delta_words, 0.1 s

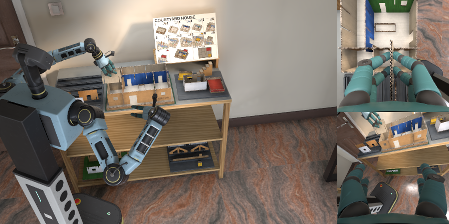R -149 1037 1216, -35 54 77, 93 32 20, 112, tips 19 -66 131, 19 66 131, -19 66 131, -19 -66 131. L -382 1106 1665, 42 90 6, 11 2 -99, 0, tips 19 4 130, 19 -9 130, -19 -8 130, -19 6 130. Base. Camera 1307, -3 65 76, 100 4 0

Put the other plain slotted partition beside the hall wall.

R left 1 tipaway 0i500500500m500500500 L right 11 down 1 tipaway 1t500475484i500536473m500536473r500467473 B500500500
